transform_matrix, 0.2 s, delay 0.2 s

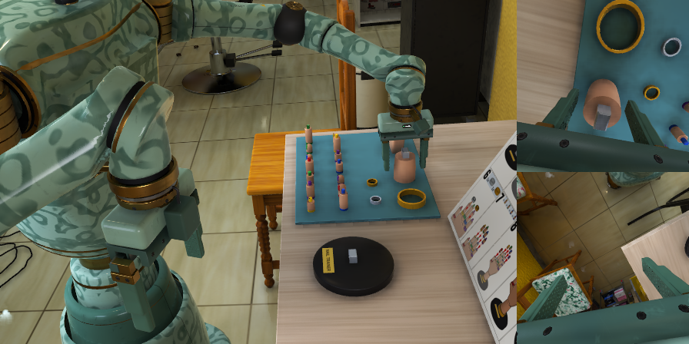R 440 -363 1045, 0 0 -100, 0 100 0, 110. L 603 345 796, 2 0 -100, -96 -30 -2, 68. Base. Camera 741 -744 1463, -36 77 -52, 93 36 -11
right matrix: -1.000 -0.001 -0.001 0.440 -0.001 1.000 -0.001 -0.363 0.001 -0.001 -1.000 1.045; gripper: 0.110
left matrix: 0.296 -0.955 0.021 0.603 -0.955 -0.296 -0.004 0.345 0.010 -0.019 -1.000 0.796; gripper: 0.068
base: 0.000 0.000 0.000

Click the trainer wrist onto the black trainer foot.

right matrix: -1.000 -0.001 0.000 0.440 -0.001 1.000 -0.001 -0.363 0.000 -0.001 -1.000 1.044
left matrix: 0.295 -0.955 0.023 0.603 -0.955 -0.295 -0.002 0.345 0.009 -0.022 -1.000 0.785
